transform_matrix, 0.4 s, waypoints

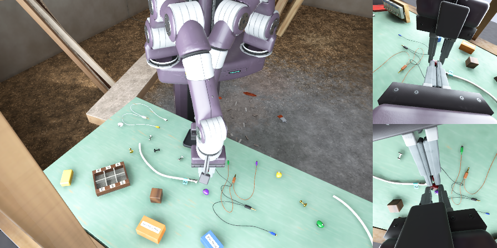R 487 -129 67, -12 2 -99, 20 98 0, 20. L 447 -118 75, 88 -18 -43, -20 -98 0, 5. Camera 916 -283 734, -69 15 -71, 21 98 0
right matrix: -0.971 0.205 -0.121 0.487 0.203 0.979 0.023 -0.129 0.123 -0.002 -0.992 0.067; gripper: 0.020
left matrix: 0.423 -0.203 0.883 0.447 -0.085 -0.979 -0.184 -0.118 0.902 0.002 -0.431 0.075; gripper: 0.005

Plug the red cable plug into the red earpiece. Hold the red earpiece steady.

right gripper: 0.000
left matrix: 0.423 -0.203 0.883 0.452 -0.085 -0.979 -0.185 -0.118 0.902 0.003 -0.431 0.075; gripper: 0.000
